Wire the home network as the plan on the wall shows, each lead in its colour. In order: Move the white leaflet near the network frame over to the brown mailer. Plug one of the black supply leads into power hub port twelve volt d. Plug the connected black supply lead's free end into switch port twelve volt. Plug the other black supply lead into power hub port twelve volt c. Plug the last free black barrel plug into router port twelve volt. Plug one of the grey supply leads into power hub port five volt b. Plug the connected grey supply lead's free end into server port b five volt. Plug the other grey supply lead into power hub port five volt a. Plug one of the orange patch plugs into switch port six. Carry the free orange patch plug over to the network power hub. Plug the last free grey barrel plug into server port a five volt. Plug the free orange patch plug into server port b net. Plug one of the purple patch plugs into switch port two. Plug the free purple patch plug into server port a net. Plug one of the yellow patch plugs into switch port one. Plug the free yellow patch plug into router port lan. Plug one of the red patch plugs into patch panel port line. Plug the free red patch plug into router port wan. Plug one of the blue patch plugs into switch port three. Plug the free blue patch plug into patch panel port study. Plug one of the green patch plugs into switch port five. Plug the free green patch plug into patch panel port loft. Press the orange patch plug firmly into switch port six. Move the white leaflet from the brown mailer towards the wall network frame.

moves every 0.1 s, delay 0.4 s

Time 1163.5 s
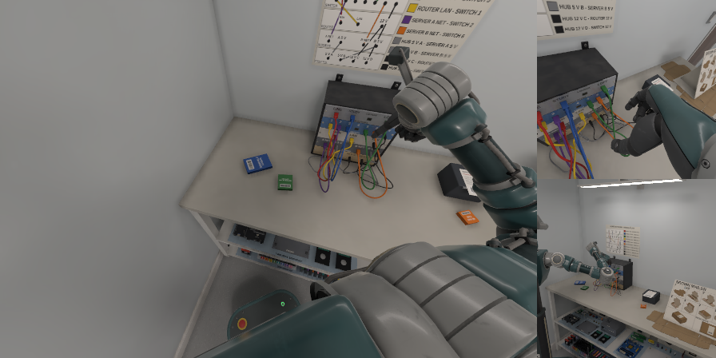C555 R579585348487592537595501532043t515508626i516587627m506543586r490538571l479538562e613578270

Rt500499500i500501500r500512498l501512494
R499499499
R499497499e501495498
R499492499r500501500e501491497
R499485499e500486498
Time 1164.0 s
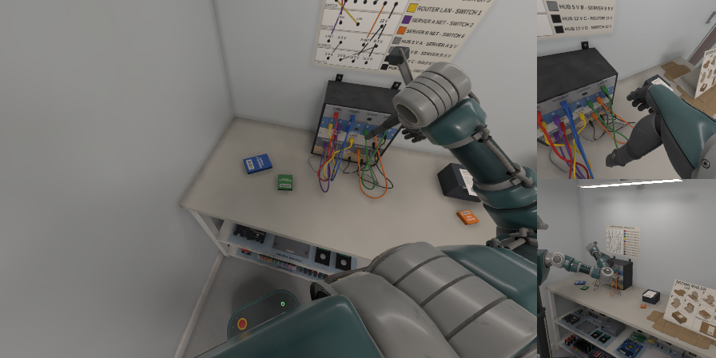C555 R579585348487592537595501532096t515488623i521605624m504602625r488600622l470598606e613578270

R499479499e500482499
R499474499e500479501
R499473499e500480501
R499476499e499481500
R499478499e500481498
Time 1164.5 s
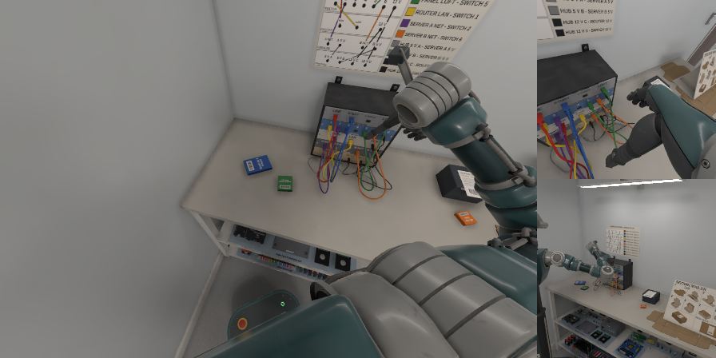C555 R579584348487592537595501531096t515488623i521606624m504606625r488607621l473602604e614577270

R499478499e500480497
R499476499e500479498
R499476498e500479498
R499477498e500480498
R499478499e500481498
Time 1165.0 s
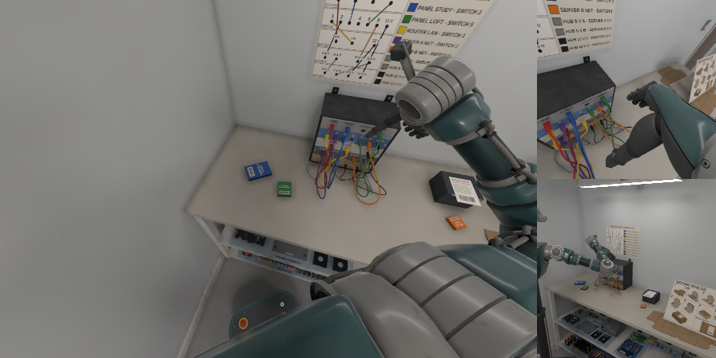C555 R579583348487592537595501532096t515488623i521606624m504606625r488607621l473602603e614576271

R499478499e500480498
R499478499e500480498
R499479499e500481498
R499478499e500482498
R499480499e500482497
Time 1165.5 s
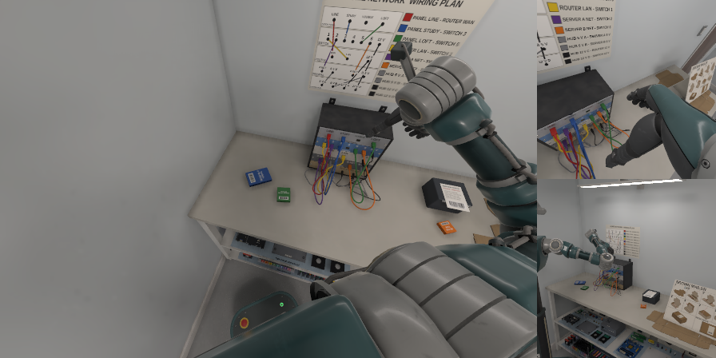C555 R579583348487592537595500532096t515488623i521606624m504606625r488607621l472602603e614576271

R499484498e500483495
R498490498e500490495
hold
R499499499
hold
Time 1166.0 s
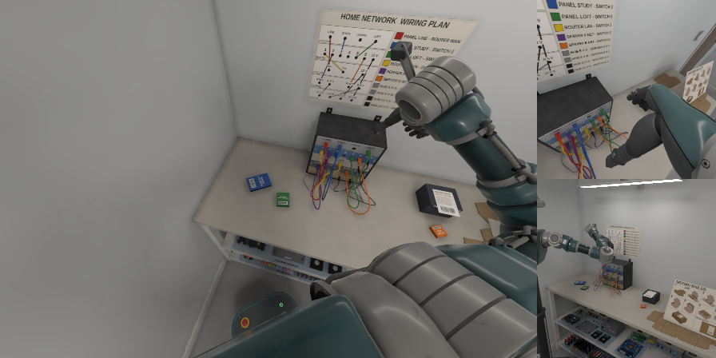C555 R579583348487592537595501532096t515488623i521606624m504606625r488607621l472603603e614576271

hold
hold
hold
B499498500
B496495500
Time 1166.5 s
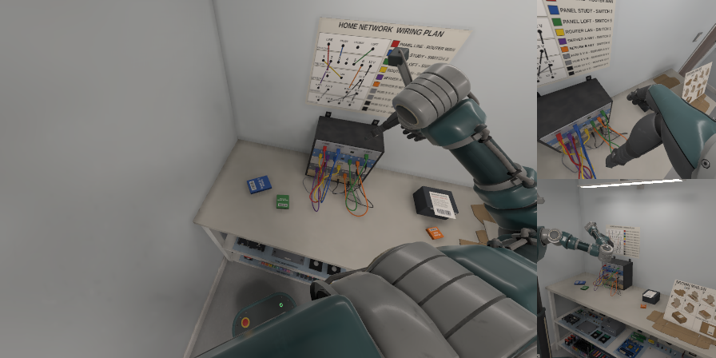C555 R579585348487592537595501531096t515488623i521606624m504606625r488607621l472603603e613577270

B492490500
B488486501
B484482501
B481478501
B478474500
B476470501
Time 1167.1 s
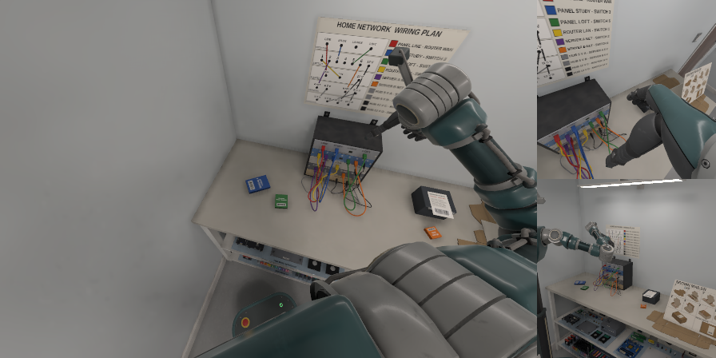C555 R579585348487592537595500532096t515488623i521606624m504606625r488607621l472603603e613577270

B473467501
R499499499 B471464501
B468462501
B466459501
B464457502
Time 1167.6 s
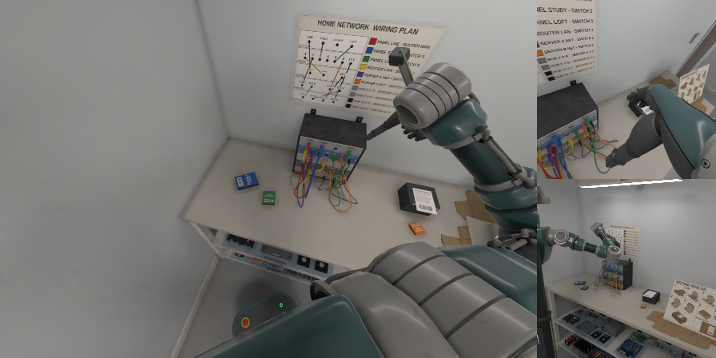C555 R579585348487592537595500531096t515488623i521606624m504606625r488607621l472603603e612577270

B463454502
B461453502
B459451501
B458450501
B458449501
